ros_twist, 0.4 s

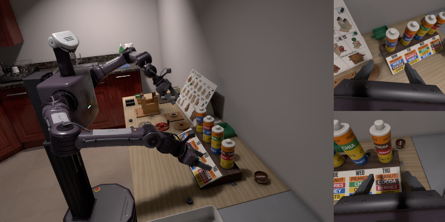R 714 -353 118, 75 19 -64, 24 -97 0, 80. L 605 43 242, 62 -18 -76, -28 -96 0, 80. Base. Camera 605 -1072 735, -4 89 -45, 100 1 -7

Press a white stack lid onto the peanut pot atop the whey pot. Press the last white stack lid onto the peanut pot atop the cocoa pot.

finished: true
